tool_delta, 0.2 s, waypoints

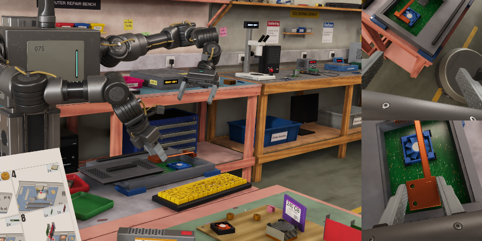R -51 465 1576, 46 80 39, 65 0 -76, 44. L 67 325 1862, -29 74 -60, -90 0 43, 110. Camera 1327, 1 22 98, 100 -5 0

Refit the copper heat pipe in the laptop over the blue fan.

R496501505500500500490 L501500500500500500500
